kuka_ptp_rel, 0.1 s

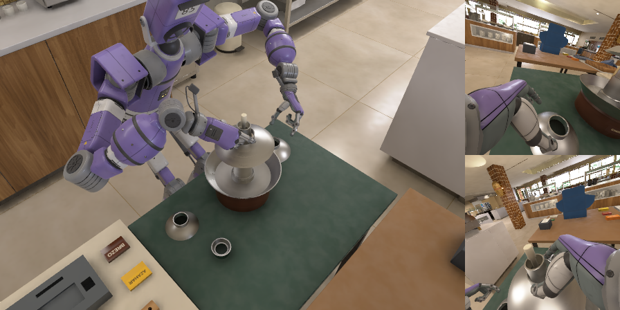R joints 94 59 -37 128 76 -64 80, 501 -92 279, 2 74 -67, 100 -2 0, 35, tips 16 16 124, 15 86 126, 6 45 63, -10 43 56. L joints 107 84 -95 122 -87 16 -139, 471 192 83, -2 -73 -69, -100 3 0, 53, tips 15 0 124, 15 -93 125, 6 -44 74, -10 -40 66. Torso joints 297. Base. Camera 946 -652 977, -44 51 -74, 77 64 -1

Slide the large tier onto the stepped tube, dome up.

R: PTP_REL {A1 -1.11, A2 0.22, A3 -0.19, A4 0.20, A5 -0.77, A6 0.87, A7 -0.16}
R: GRIP(19.7)
R: SET_thumb({thumb_x -1.1, thumb_y 0.5, thumb_z -0.1})
L: PTP_REL {A1 -0.01, A2 0.01, A3 0.00, A4 -0.01, A5 0.05, A6 -0.01, A7 -0.05}
